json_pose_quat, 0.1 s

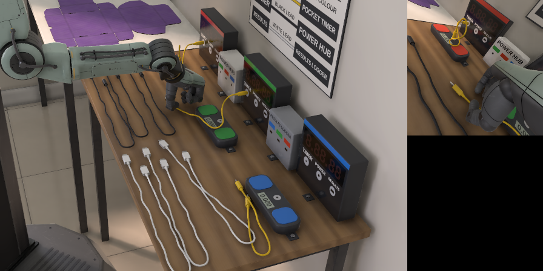R 346 392 791, -10 3 -99, 28 96 0, 9, tips 22 37 129, 24 76 130, 8 52 89, -13 48 80. Base. Camera 1005 -902 1702, -34 75 -57, 90 43 4
{"arm": {"position": [0.346, 0.392, 0.791], "rotation": [0.051, -0.139, -0.989, -0.007], "gripper": 0.009, "thumb": [0.022, 0.037, 0.129], "index": [0.024, 0.076, 0.130], "middle": [0.008, 0.052, 0.089], "ring": [-0.013, 0.048, 0.080]}, "base": [0.000, 0.000, 0.000]}

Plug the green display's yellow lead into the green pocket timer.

{"arm": {"position": [0.339, 0.388, 0.806], "rotation": [0.102, -0.152, -0.983, -0.018], "index": [0.023, 0.077, 0.130]}}
